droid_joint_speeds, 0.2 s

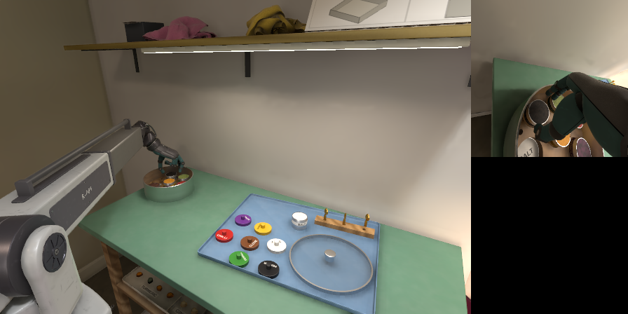R joints -21 87 312 -37 -82 85, 856 201 67, 0 0 -100, 51 -86 0, 62, tips 15 8 122, 24 84 123, 6 84 123, -8 28 68, -17 30 59. Torso joints 654. Base. Camera -137 -440 586, 88 29 -38, 31 -95 -3

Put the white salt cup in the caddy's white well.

[0.20, 0.20, -0.117, 0.03, -0.04, -0.28, 0.30, 0.000, 0.013, 0.001, 0.000, 0.000, 0.000, 0.000, 0.000, 0.000, -0.003, 0.006, 0.019, -0.003, 0.005, 0.017, -0.001, 0.000, 0.000, 0.00]
